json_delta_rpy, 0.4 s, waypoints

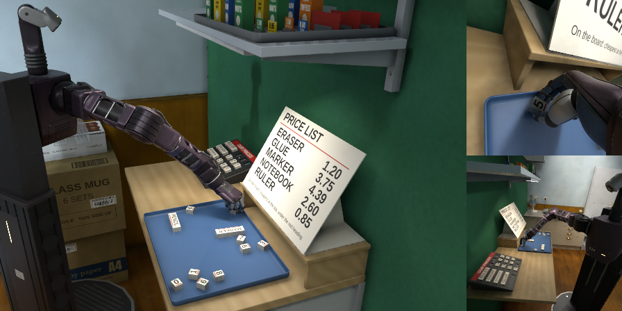R 264 -627 22, 20 2 -98, 12 -99 0, 17, tips 13 24 104, 20 54 105, 5 54 105, -8 34 49, -18 33 44. Base. Camera -800 -1222 758, 80 45 -40, 49 -87 1

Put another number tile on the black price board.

{"arm": {"position": {"x": -9.5, "y": 9.4, "z": 35.9}, "rotation": {"roll": 0.9, "pitch": -0.6, "yaw": -2.0}, "grip": 0.03, "thumb": {"thumb_x": 1.3, "thumb_y": 13.6, "thumb_z": -3.9}, "index": {"index_x": -0.9, "index_y": -7.6, "index_z": -2.1}, "middle": {"middle_x": -0.4, "middle_y": -6.7, "middle_z": -2.2}, "ring": {"ring_x": 0.0, "ring_y": 1.0, "ring_z": -2.0}, "little": {"little_x": 0.0, "little_y": 1.0, "little_z": -1.0}}, "base": {"forward": 0.0, "left": -0.1, "turn_left": 0.0}}
